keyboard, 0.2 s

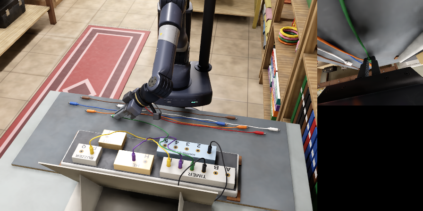R -146 867 984, -70 70 13, -18 1 -98, 10. Base. Camera 1022, 0 64 77, 100 -1 0

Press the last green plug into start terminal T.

> d5 r27 s6 k4 e3 l3 x10
